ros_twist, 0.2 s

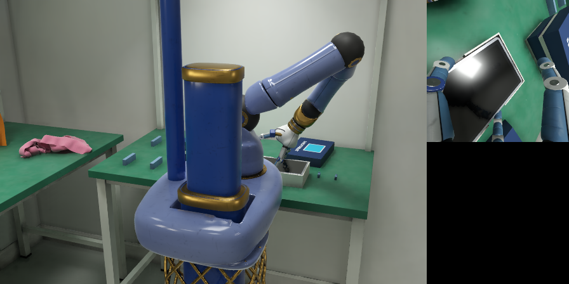R 376 -11 869, 2 60 -80, 88 37 29, 142, tips 0 -87 143, 71 41 147, -67 38 146. Base. Camera -1147 -365 1463, 89 33 -32, 34 -94 -1

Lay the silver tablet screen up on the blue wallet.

twist: {linear: {x: 0.001, y: 0.002, z: -0.002}, angular: {x: -0.01, y: 0.01, z: 0.00}}
gripper: {position: 0.133}
thumb: {thumb_x: 0.000, thumb_y: 0.000, thumb_z: 0.000}
index: {index_x: 0.000, index_y: 0.000, index_z: 0.000}
middle: {middle_x: 0.000, middle_y: 0.000, middle_z: 0.000}
cmd_vel: {linear: {x: 0.000, y: 0.000}, angular: {z: 0.00}}
